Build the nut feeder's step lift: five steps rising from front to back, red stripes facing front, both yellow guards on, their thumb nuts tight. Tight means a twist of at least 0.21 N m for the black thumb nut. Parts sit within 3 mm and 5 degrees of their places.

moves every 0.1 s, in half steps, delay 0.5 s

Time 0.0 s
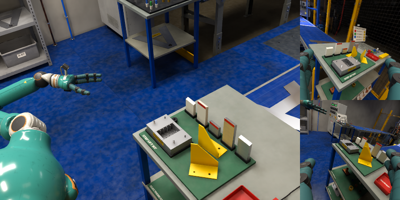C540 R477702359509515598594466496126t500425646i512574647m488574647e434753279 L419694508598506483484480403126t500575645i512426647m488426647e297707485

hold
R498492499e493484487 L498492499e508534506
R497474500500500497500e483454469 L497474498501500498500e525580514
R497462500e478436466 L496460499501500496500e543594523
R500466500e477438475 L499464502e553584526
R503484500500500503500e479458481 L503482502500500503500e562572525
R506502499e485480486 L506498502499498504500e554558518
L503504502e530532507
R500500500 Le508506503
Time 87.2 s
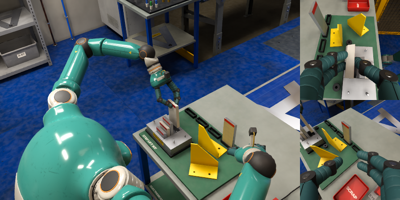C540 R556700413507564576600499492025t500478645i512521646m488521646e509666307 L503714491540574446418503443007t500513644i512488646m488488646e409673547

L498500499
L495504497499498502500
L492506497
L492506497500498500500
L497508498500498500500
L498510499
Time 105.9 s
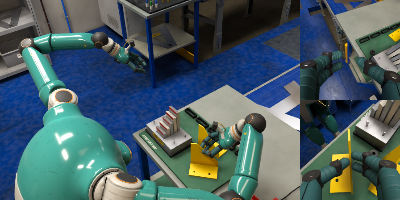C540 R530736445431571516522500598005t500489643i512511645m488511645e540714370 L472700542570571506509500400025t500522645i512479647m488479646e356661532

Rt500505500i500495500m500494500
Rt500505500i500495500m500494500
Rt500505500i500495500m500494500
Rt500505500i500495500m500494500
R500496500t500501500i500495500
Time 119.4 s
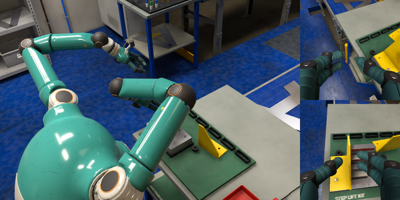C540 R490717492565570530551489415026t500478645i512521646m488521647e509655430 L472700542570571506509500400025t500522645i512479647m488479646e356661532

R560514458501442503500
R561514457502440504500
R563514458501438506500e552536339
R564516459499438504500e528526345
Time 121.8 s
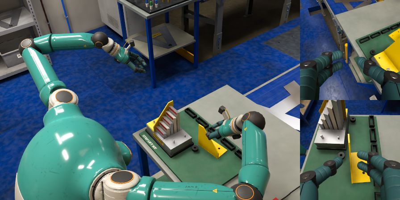C540 R539726460454571554576500565026t500478645i512521646m488521647e543684357 L472700542570571506509500400025t500522645i512479647m488479646e356661532

R488522518500498500500t500507498i500495498m500494498
R487520515t500501500i500498500m500498500
R488518514t500506498i500495499m500495498
R492512509t500499501i500500501m500501501
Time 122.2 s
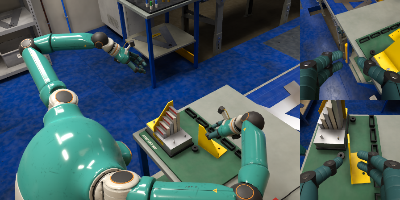C540 R538727461454571553576500565025t500478645i512521646m488521647e543685358 L472700542570571506509500400025t500522645i512479647m488479646e356661532

Rt500504499i500498499m500497499
Rt500497502i500502501m500502501
Rt500497501m500502501
hold
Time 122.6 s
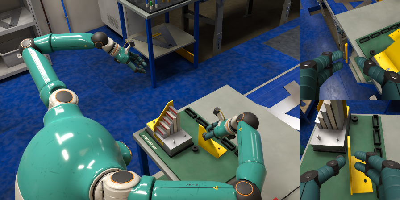C540 R535733465452571552574500567015t500484644i512516645m488515646e544688362 L472700542570571506509500400025t500522645i512479647m488479646e356661532

R501498498
R501496498497498501500
R501496498
hold
hold
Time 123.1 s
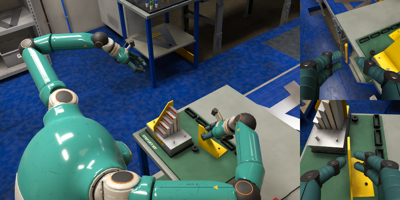C540 R534734466452571552574500567014t500484645i512515646m488515646e544689362 L472700542570571506509500400025t500522645i512479647m488479646e356661532

Rt500505500i500495500m500495500
hold
Rt500505500i500495500m500495500
Rt500505500i500495500m500494500
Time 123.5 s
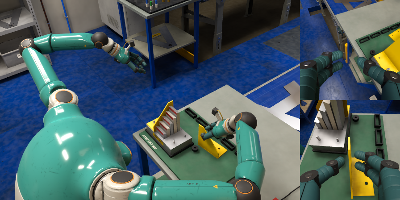C540 R534733465452571551574501568017t500482645i512516646m488516647e544688363 L472700542570571506509500400025t500522645i512479647m488479646e356661532

Rt500505500i500495500m500495500
Rt500505500i500495500m500494500
Rt500501500i500497500m500499500
Rt500511495i500491496m500491496
Rt500522487i500483491m500482490
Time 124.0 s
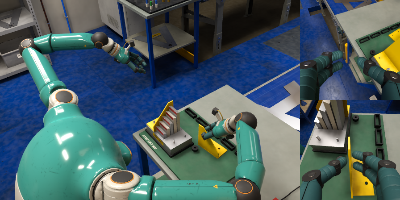C540 R534734465452571551574501568008t500487645i512512647m488512647e544688363 L472700542570571506509500400025t500522645i512479647m488479646e356661532

Rt500529481i500477487m500476486
R500490500
R500472500t500528482
R493460503502508501500
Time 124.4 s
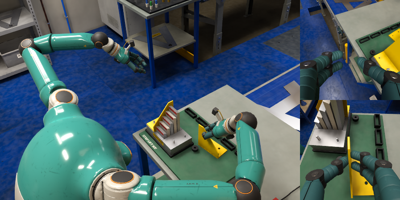C540 R534733465452571551574501568001t500490646i512508647m488508648e544688363 L472700542570571506509500400025t500522645i512479647m488479646e356661532

R485460504502518501500i500477487m500476487e496468481
R477466506501534498500
R468472507501552496500
R466478508502558497500e484428463
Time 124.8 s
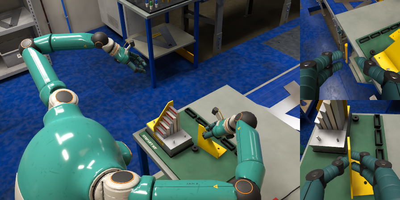C540 R534732465452571551574501568000t500492644i512507646m488507646e544688363 L472700542570571506509500400025t500522645i512479647m488479646e356661532

R471480507504552498500e481416485
R477484506504544498500e481420496
R479488505501540498500
R479488505500540500500
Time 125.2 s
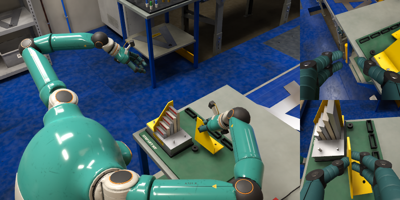C540 R531725467463572559585500552000t500493644i512507646m488507646e543682359 L472700542570571506509500400025t500522645i512479647m488479646e356661532

R479490505500542500500
R479488505499542497500
R477488509499546497500
R472484512499558497500
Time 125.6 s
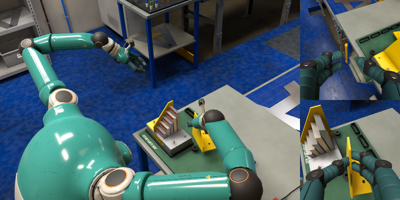C540 R525721468489571570598497518000t500493644i512507646m488507646e540666354 L472700542570571506509500400025t500522645i512479647m488479646e356661532

R467480514501570496500e490472617
R463478516501576496500e471460645
R460478516498576496500e453458654
R460480516497572498500e437460646
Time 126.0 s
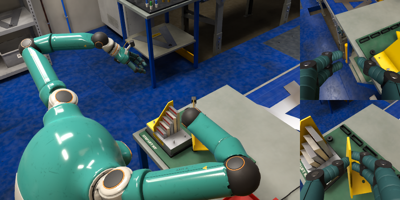C540 R521719469512571569599496487000t500493644i512507646m488507646e539660359 L472700542570571506509500400025t500522645i512479647m488479646e356661532

R460484516497564498500e432474628
R464488517497548498500
R469496520497530498500
R478508521498514499500
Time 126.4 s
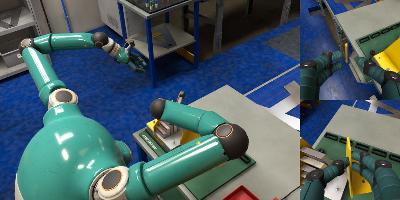C540 R515715472546571554580493440000t500493644i512507646m488507646e536655382 L472700542570571506509500400025t500522645i512479647m488479646e356661532

R484512520
R489510512
R493504507
hold
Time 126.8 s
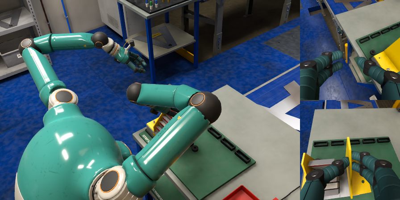C540 R508712475565570529549490413000t500493644i512507646m488507647e524649409 L471700542570571506509500400025t500522645i512479647m488479646e356661532

R500500500t500526484
hold
R500500500
hold
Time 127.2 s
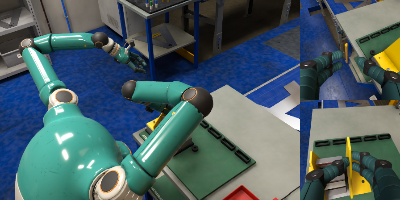C540 R504714479566570526545490411000t500493644i512507646m488507647e519650416 L472700542570571506509500400025t500522645i512479647m488479646e356661532

R498502503497498501500
R494506505
R494508505496498502500
R494506505496496502500
R497506505
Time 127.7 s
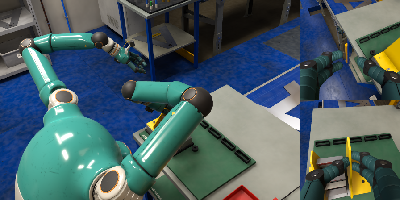C540 R504714479566570526545490412000t500492644i512507646m488507646e519650416 L472700542570571506509500400025t500522645i512479647m488479646e356661532

R498506503
R499506502498500499500
R499506502
R500508500
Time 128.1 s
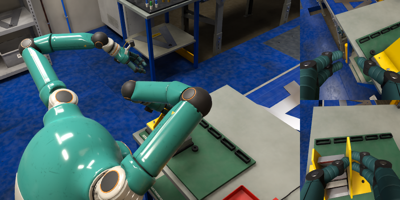C540 R503716480565571525547488412000t500492644i512507646m488507646e519651418 L472700542570571506509500400025t500522645i512479647m488479646e356661532

R500510500
R500510500
R500510500
R498510499
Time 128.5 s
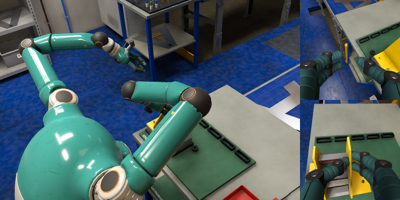C540 R503717481565572525548487413000t500492644i512507646m488507646e518652419 L472700542570571506509500400025t500522645i512479647m488479646e356661532

R498512499
R500512500
R500510500
R500510500
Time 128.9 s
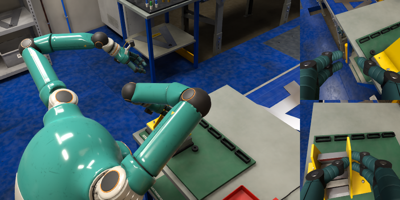C540 R503719481565572525548487413000t500492644i512507646m488507646e518653419 L472700542570571506509500400025t500522645i512479647m488479646e356661532

R500510500
R500510500
R500500500
hold
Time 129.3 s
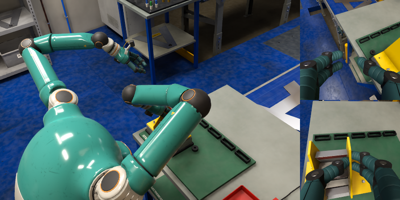C540 R503722481565572525548487413000t500492644i512507646m488507646e518655420 L472700542570571506509500400025t500522645i512479647m488479646e356661532

hold
hold
hold
hold
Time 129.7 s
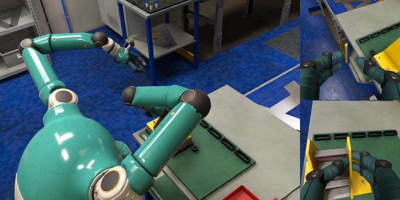C540 R503723481565571526548487413000t500493644i512507646m488507646e518655421 L471700542570571506509500400025t500522645i512479647m488479646e356661532

Rt500521488i500480489m500480489
Rt500508497i500492497m500492497
Rt500499500i500501500m500501500
Rt500498500i500502500m500502500
Rt500497500i500503500m500503500
Rt500496500i500503500m500503500
Rt500488500i500511499m500512499
Rt500482501i500515500m500516500
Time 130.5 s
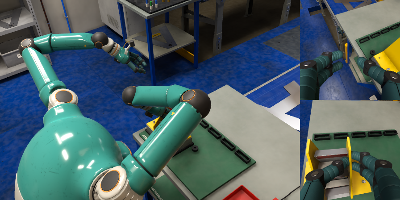C540 R503723481565572525548487413000t500492645i512508647m488508647e519655420 L472700542570571506509500400025t500522645i512479647m488479646e356661532

Rt500482500m500513500
Rt500486500
Rt500491500
hold
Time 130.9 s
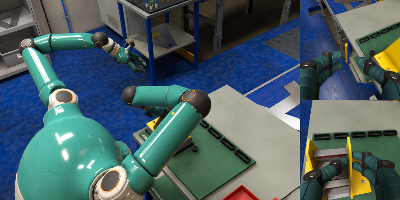C540 R503723481565572525548487413006t500488645i512512647m488511647e519655420 L472700542570571506509500400025t500522645i512479647m488479646e356661532

hold
Rt500500501
Rt500501501
Rt500502501
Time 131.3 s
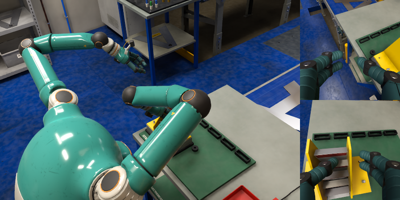C540 R503723481565572525548487413040t500468645i512525647m488525647e519655420 L472700542570571506509500400025t500522645i512479647m488479646e356661532

R503500499t500503500
Rt500504500
Rt500504500
Rt500504500
Rt500503499
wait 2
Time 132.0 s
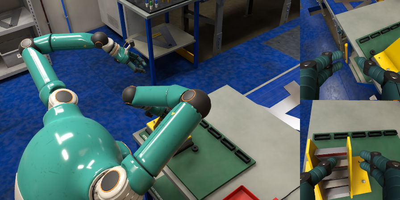C540 R503723481565572525548487413041t500468646i512526647m488526647e519655420 L471700542570571506509500400025t500522645i512479647m488479646e356661532

Rt500501500
R500498500
R494482498
R491464496
R497458491499506504500t500499500
R507462486498516511500t500500501
R521472483495534521500
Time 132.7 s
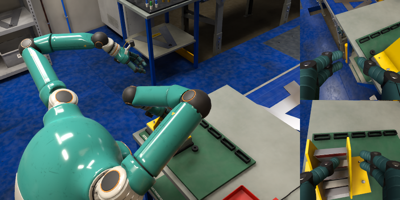C540 R503723481565572525548487413036t500473645i512526647m488526647e519655420 L472700542570571506509500400025t500522645i512479647m488479646e356661532

R531484483494550530500e504484483
R537494482497560537500e508488481
R537494482500564539500e517502478
R535498480505564539500e531520473
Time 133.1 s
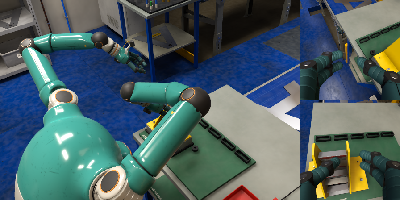C540 R502717479565572524547487412035t500473645i512526647m488526647e518652419 L471700542570571506509500400025t500522645i512479647m488479646e356661532

R537496482510564538500
R538506480514564536500
R535504480518564534500
R531510480523562530500
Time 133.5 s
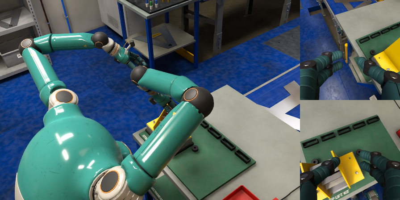C540 R508713475553585501517491402035t500473646i512526647m488526647e520649415 L472700542570571506509500400025t500522645i512479647m488479646e356661532

R530514481522556525500
R527522482516538516500
R523532484509518508500
R517558490503506502500
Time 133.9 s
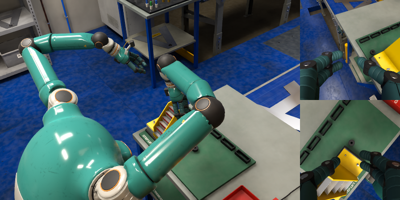C540 R515713471522597488470495405035t500473646i512526647m488526647e527654407 L472700542570571506509500400025t500522645i512479647m488479646e356660532

R513586492
R508602496
R504602498
R500584500
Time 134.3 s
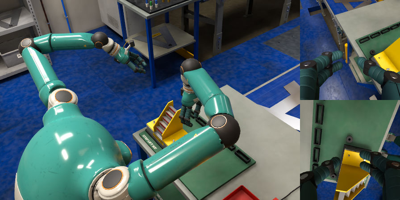C540 R521716467501600498435499424035t500473646i512526647m488526647e535659394 L472700542570571506509500400025t500522645i512479647m488479646e356660532

R500558500
R500530500
R500510500
hold
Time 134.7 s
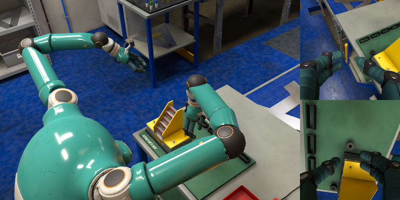C540 R523733465500600500433499425035t500473646i512526647m488526647e539668392 L472700542570571506509500400025t500522645i512479647m488479646e356660532

hold
R501518503t500502500i500498500m500498500 L500500500
R501536506t500505498i500497499m500497499
R499540504t500502500i500499500m500499500
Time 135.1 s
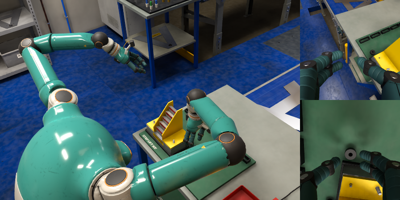C540 R523746465500600500433499425035t500473646i512526647m488526647e540675393 L472700542570571506509500400025t500522645i512479647m488479646e356660532

R501532503i500499500m500499500
R500520500t500499500
hold
hold
